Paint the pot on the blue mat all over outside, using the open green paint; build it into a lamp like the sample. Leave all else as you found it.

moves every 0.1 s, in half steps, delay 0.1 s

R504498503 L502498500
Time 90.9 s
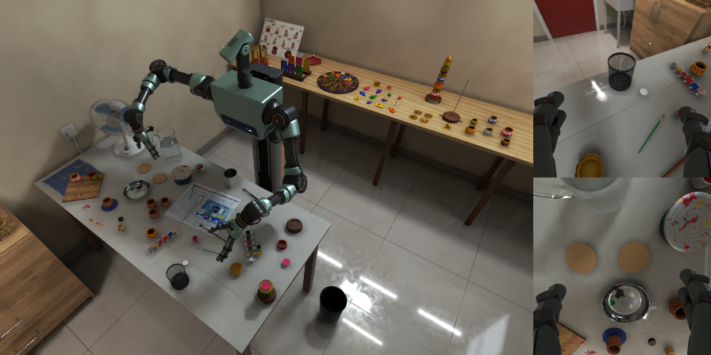C546 R317793590500600500582500442126t500425646i512574647m488574647e343709662 L432795438426560470461497592126t500575645i512426647m488426647e522784516

hold
hold
R502496502
hold
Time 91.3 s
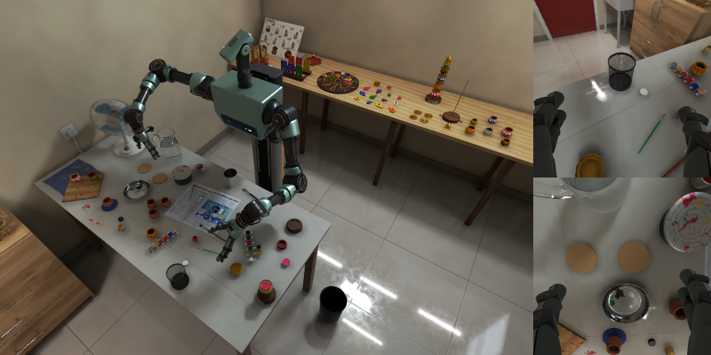C546 R317793590500600500582500442126t500425646i512574647m488574647e342708661 L432795438426560470461497592126t500575645i512426647m488426647e522784516

hold
hold
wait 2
R504496501 Lt500499500i500501500m500501500
R510486483494506497500 Lt500491500i500509500m500509500
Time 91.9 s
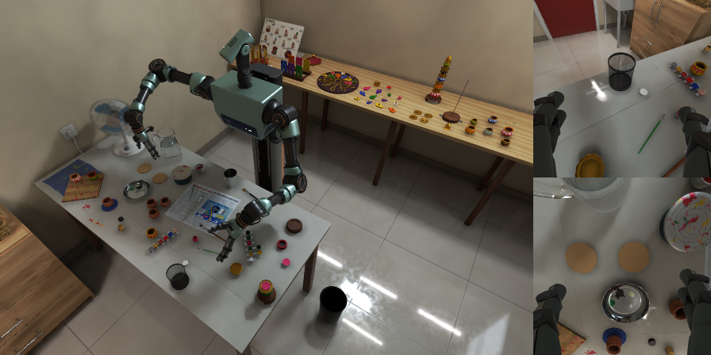C546 R317793590500600500582500442126t500425646i512574647m488574647e342708661 L432795438426560470461497592126t500575645i512426647m488426647e522784516

R517476462489514494500 Lt500488500i500512500m500512500
R522464442483520492500 Lt500489500i500511500m500511500
R526456427480524487500 Lt500491500i500511500m500511500
R529452421478528483500 Lt500493500i500511500m500511500
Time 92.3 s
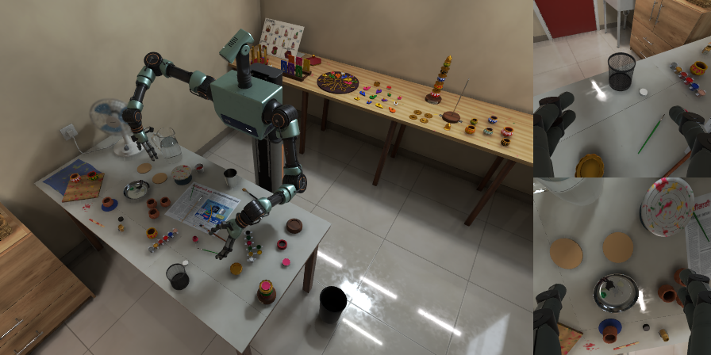C546 R319789583503600493576493435126t500425646i512574647m488574647e341695654 L432795438426560470461497592110t500564646i512437647m488437647e522784516

R528454423480528483500 Lt500494500i500511500m500511500
R526454425480526481500 Lt500494500i500511500m500511500
R526454425481526479500 Lt500494500i500511498m500511498
R526454425481528477500 Lt500493500i500511494m500511494
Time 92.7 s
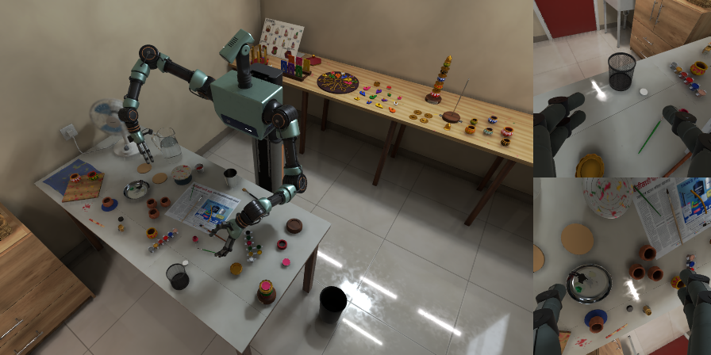C546 R326778563514596475557472423126t500425646i512574647m488574647e343679640 L432795438426560470461497592088t500556646i512451647m488451647e522784516

R528452427483528478500 Lt500492499i500512488m500512488
R527454433485526478500 Lt500491498i500512485m500512485
R520468456488518484500 Lt500491495i500511489m500511489
R508484483 Lt500491491i500511494m500511494
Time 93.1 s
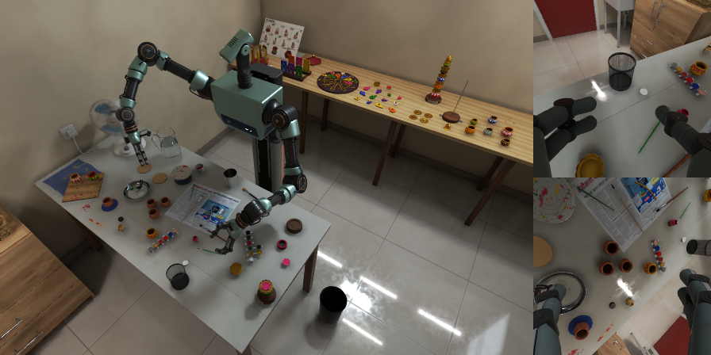C546 R331769547522590461536456418126t500425646i512574647m488574647e347669628 L432795438426560470461497592062t500546645i512467634m488467634e522784516

R502494500498502498500 Lt500490488i500510498m500510498
Lt500488488i500511500m500511500
L502498502t500490492i500505500m500505500
Lt500492496i500505500m500505500
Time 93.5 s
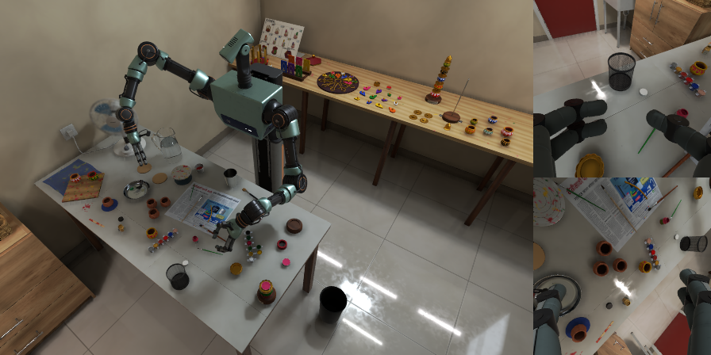C546 R331768546522589460534454418126t500425646i512574647m488574647e347668627 L432795438426560470461497592040t500534634i512477631m488477631e522784516

R504498503 Lt500494499
Lt500495500
L504496503t500495500i500500499m500500499
Lt500495499i500502499m500502499
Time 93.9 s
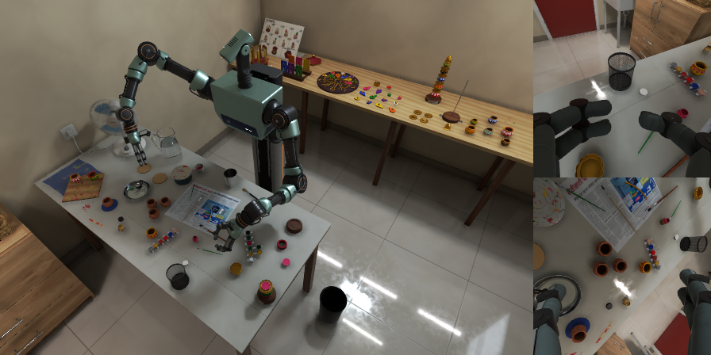C546 R331768546522589460534454418126t500425646i512574647m488574647e347668627 L433795438426560470461497592026t500525630i512482630m488482630e522784516

Lt500497500i500501500m500501500
R502498502 Lt500498499i500502500m500502500
Lt500493497i500506498m500506498
R493488509498506498500 Lt500498499i500501500m500501500
R475468523495516495500 Lt500499501i500498501m500498501
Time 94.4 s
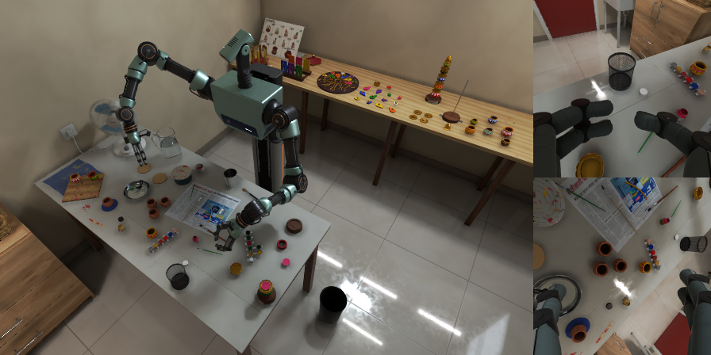C546 R331768546522589460534454418126t500425646i512574647m488574647e347668627 L433795438426560470461497592020t500520628i512484630m488484630e522784516

R459456535493524491500
R454454542493530489500
R456462541493532489500
R459470535495532491500
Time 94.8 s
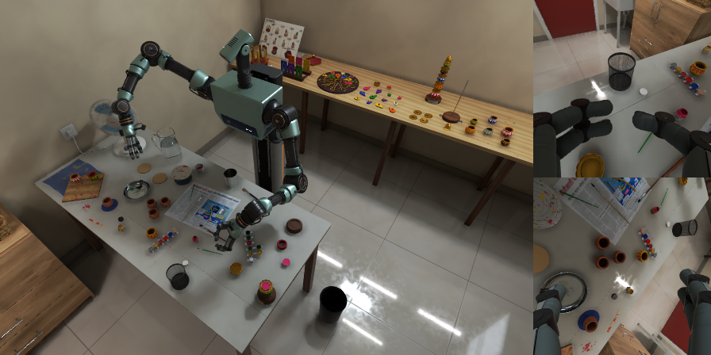C546 R324760552520585452517449416126t500425646i512574647m488574647e345677645 L433795438426560470461497592020t500519629i512482631m488482631e522784516

R462480529495530491500
R464486525495530489500
R467492522496532487500
R467496518497532490500
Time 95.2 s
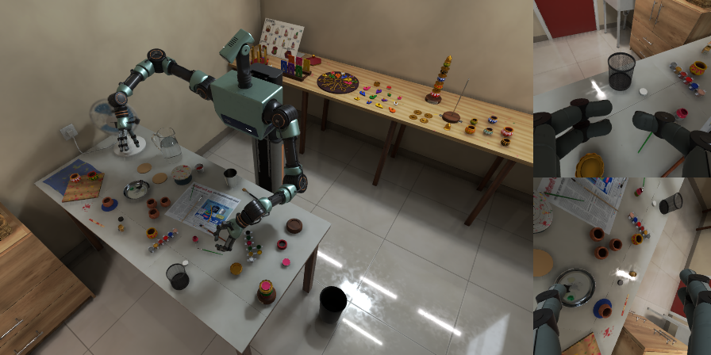C546 R314756558515582444494445417126t500425646i512574647m488574647e344695660 L433795438426560470461497592020t500519629i512482631m488482631e522784516

R469502508497532490500e498612514
R474504499496532487500e494588497
R476506495496532487500e501544494
R478506495498530488500e500530498
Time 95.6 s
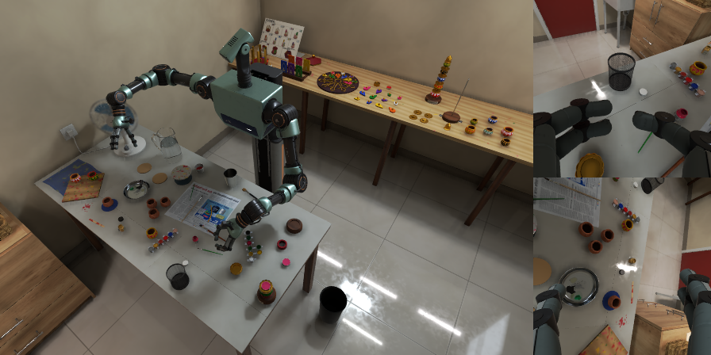C546 R307756560508579439469444423126t500425646i512574647m488574647e343717663 L433795438426560470461497592020t500519629i512482631m488482631e522783516

R481504489496530487500e498558486
R484504482496530487500
R485506476496532485500
R486502470496530485500
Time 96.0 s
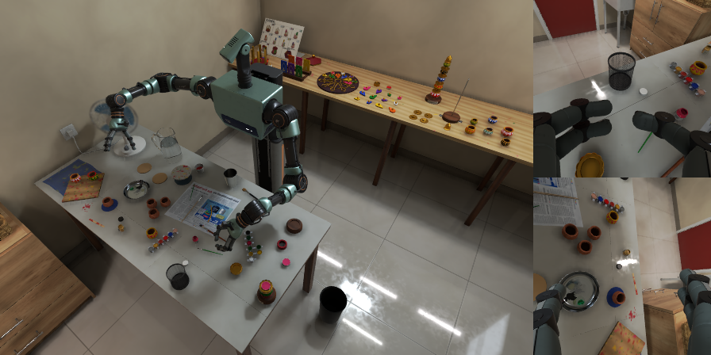C546 R302758557502577436447446434126t500425646i512574647m488574647e343729660 L433795438426560470461497592020t500519629i512482631m488482631e522784516

R491500464496528485500
R493498459494530483500
R496496457494530483500
R498492453496530483500
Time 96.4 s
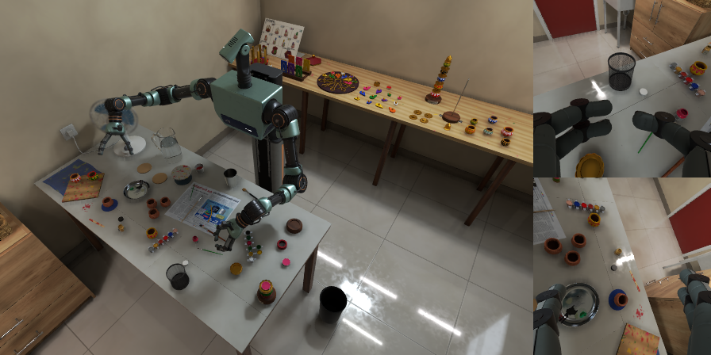C546 R298758549497574433428452450126t500425646i512574647m488574647e343743649 L433795438426560470461497592020t500519629i512482631m488482631e522784516

R501488450496528483500
R505486446494528483500
R507482444494528483500
R512476441494528481500
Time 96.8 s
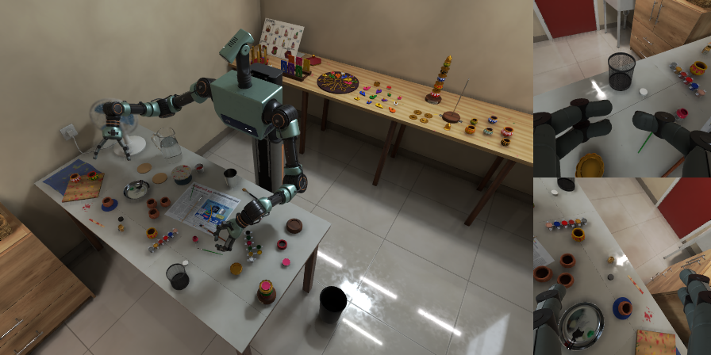C546 R298757538492573432413461469126t500425646i512574647m488574647e343753634 L433795438426560470461497592020t500519629i512482631m488482631e522784516

R516472442496528481500
R520470440496528481500
R522464438494528481500
R526460439494526481500
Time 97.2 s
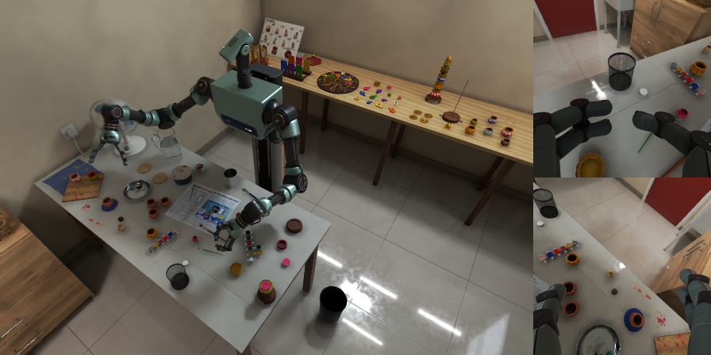C546 R300751525488572431404474489126t500425646i512574647m488574647e346757616 L433795438426560470461497592020t500519629i512482631m488482631e522784516

R532456440494526481500
R536450440495526479500
R540446443497526479500
R546440444496526481500
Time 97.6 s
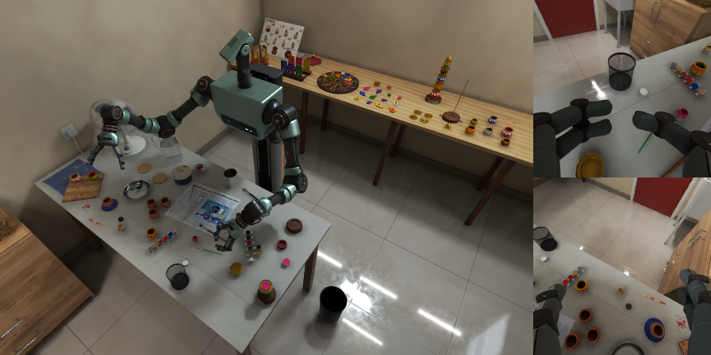C546 R305744513485571431401487507126t500425646i512574647m488574647e350756597 L433795438426560470461497592020t500519629i512482631m488482631e522784516

R547444450496524483500
R544448457496522485500
R532462472495516489500
R515480490
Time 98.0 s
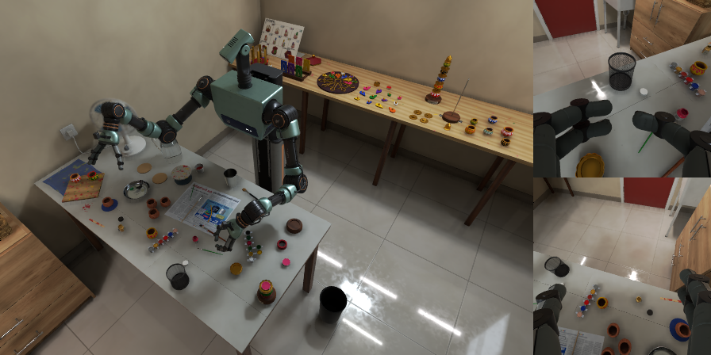C546 R315731500482571432404502528126t500425646i512574647m488574647e356750579 L433795438426560470461497592020t500519629i512482631m488482631e522784516

hold
R497500504
hold
B500498501
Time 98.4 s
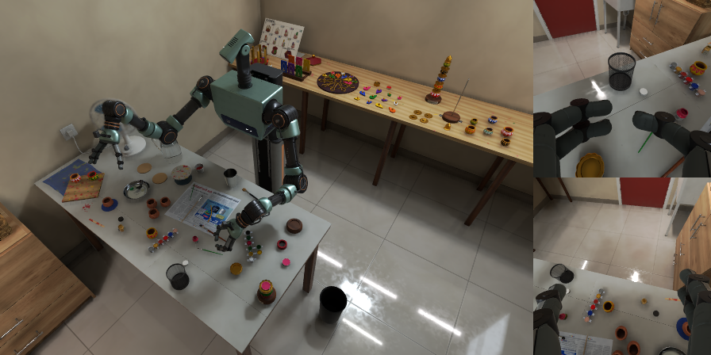C546 R317728498482571432405505531126t500425646i512574647m488574647e358749577 L433795438426560470461497592020t500519629i512482631m488482631e522784516

R502498502500500498500 B500492503
B500482506
R495498507500500500500 B500472509
R493500509 B501463512
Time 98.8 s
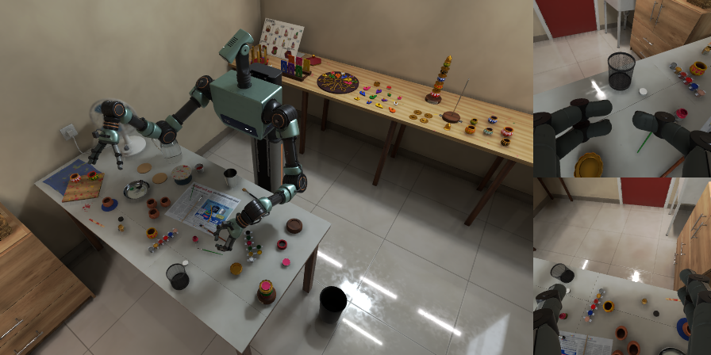C546 R316728498482571432405505530126t500425646i512574647m488574647e355749578 L432795439426560470460496592020t500519629i512482631m488482631e520784518

B501455515
B501449517
B501442520
B501437522
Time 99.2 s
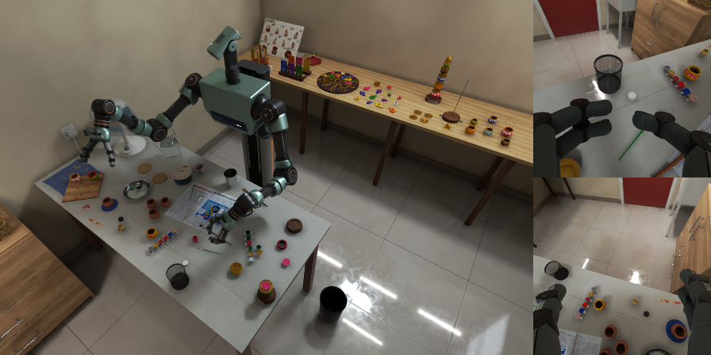C546 R304729502485571431403505526126t500425646i512574647m488574647e341749583 L423795448427560467456497590020t500519629i512482631m488482631e509784531

B501434522
B502431523
B502429524
B502431523
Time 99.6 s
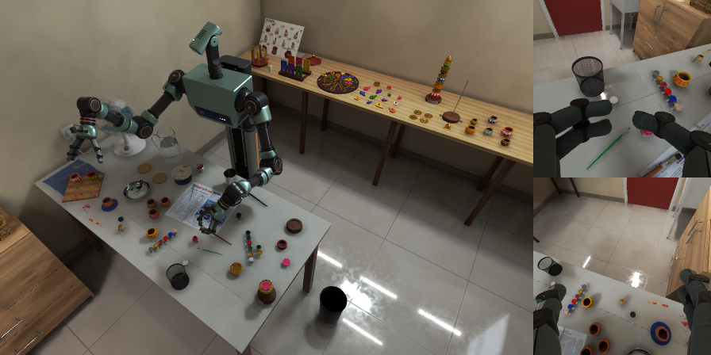C546 R289728507490571430402505519126t500425646i512574647m488574647e319749590 L411795461430560462450497587020t500519629i512482631m488482631e490784549

B502433523
B502434523
B501438521
B501442519
